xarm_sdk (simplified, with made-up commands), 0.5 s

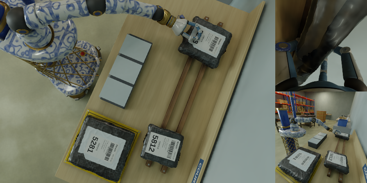R 835 299 915, 98 -9 -19, 19 -1 98, 41, tips 0 -50 146, 6 17 140, -6 17 140. Base. Camera 679 -213 1962, -3 12 -99, 93 36 1
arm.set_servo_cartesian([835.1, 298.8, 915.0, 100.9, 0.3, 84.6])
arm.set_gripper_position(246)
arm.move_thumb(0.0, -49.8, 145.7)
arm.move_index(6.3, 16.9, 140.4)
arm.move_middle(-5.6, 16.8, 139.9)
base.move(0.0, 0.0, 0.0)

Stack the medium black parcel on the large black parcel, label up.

arm.set_servo_cartesian([832.0, 298.6, 945.6, 95.2, 0.6, 84.7])
arm.set_gripper_position(142)
arm.move_thumb(0.0, -13.6, 135.9)
arm.move_index(-10.1, -6.6, 124.3)
arm.move_middle(11.4, -6.7, 123.4)
base.move(0.2, 0.0, 0.0)
